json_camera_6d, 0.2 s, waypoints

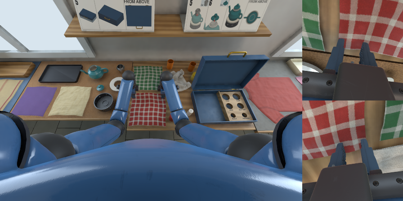R 92 -44 866, 0 45 89, 0 -89 45, 31. L -138 -46 867, 0 46 89, 0 89 -46, 32. Base. Head 0 63. Camera 784, 0 -45 -89
{"right": {"position": [0.092, -0.044, 0.866], "rotation": [-1.000, -0.005, 0.000, 0.005, -0.891, 0.454], "gripper": 0.031}, "left": {"position": [-0.138, -0.046, 0.867], "rotation": [1.000, 0.005, 0.002, -0.004, 0.889, -0.459], "gripper": 0.032}, "base": [0.000, 0.000, 0.000], "head": [0.002, 1.099]}

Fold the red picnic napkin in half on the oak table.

{"right": {"position": [0.093, -0.039, 0.879], "rotation": [-1.000, -0.004, 0.009, 0.007, -0.892, 0.452], "gripper": 0.031}, "left": {"position": [-0.137, -0.042, 0.881], "rotation": [1.000, 0.001, -0.006, -0.004, 0.890, -0.455], "gripper": 0.032}, "base": [0.000, 0.000, 0.000], "head": [0.002, 1.098]}
